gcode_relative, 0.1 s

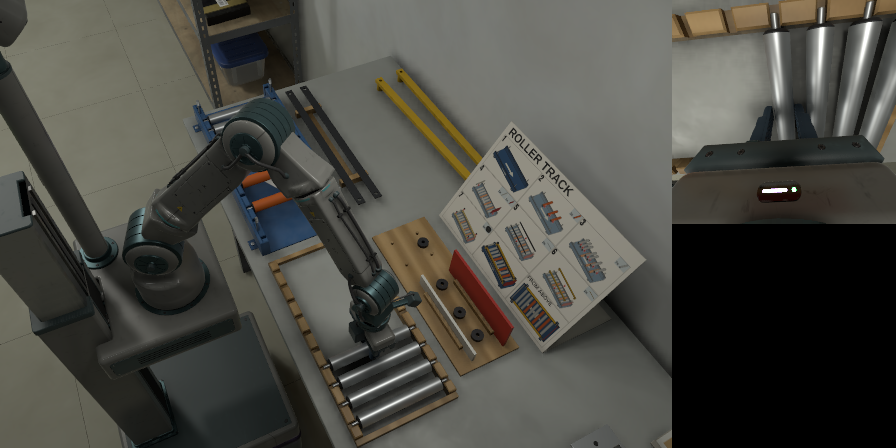R 400 -311 826, 0 0 -100, 2 -100 0, 31. Base. Camera 110 -785 1967, 25 56 -79, 91 -41 0

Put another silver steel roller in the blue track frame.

G91 G1 X0.0 Y0.0 Z0.0 A0.0 B0.0 C0.0 S14.3
